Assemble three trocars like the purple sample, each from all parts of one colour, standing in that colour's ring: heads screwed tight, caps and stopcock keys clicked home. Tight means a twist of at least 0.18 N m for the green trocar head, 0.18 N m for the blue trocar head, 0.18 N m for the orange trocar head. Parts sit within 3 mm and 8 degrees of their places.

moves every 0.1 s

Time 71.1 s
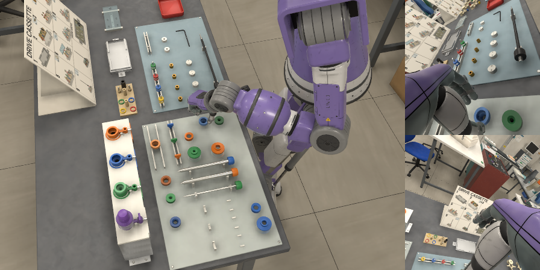C556 R486667487500600500401500511096t515488623i521606624m504606625r487607622e511629559 L502775458500600500569500428039t515480624i524426625m506426625r490460566e585730411

L500513500
L500516500
L500514500
L500509500
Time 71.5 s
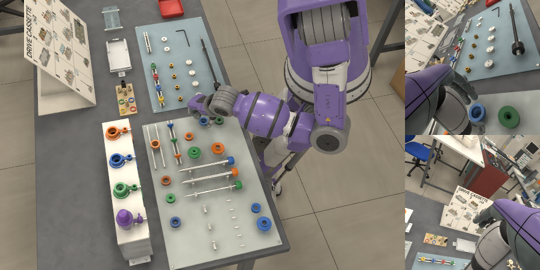C556 R486667487500600500401500511096t515488623i521606624m504606625r487607622e511629559 L502781458500600500569500428039t515480624i524426625m506426625r490460566e585730411

hold
hold
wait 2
Lt500496500i500504500m500505500
hold
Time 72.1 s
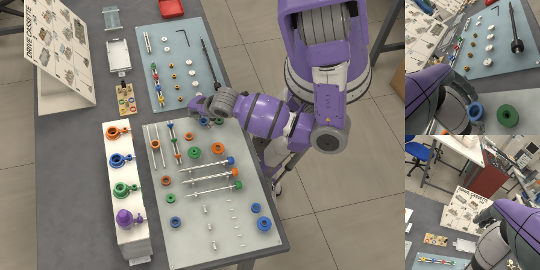C556 R486667487500600500401500511096t515488623i521606624m504606625r487607622e511629559 L502781458500600500569500428035t515478624i524428625m506429625r490460566e585730411

Lt500496500i500504500m500505500
Lt500497500i500504500m500505500
Lt500497500i500504500m500505500
Lt500497500i500504500m500505500
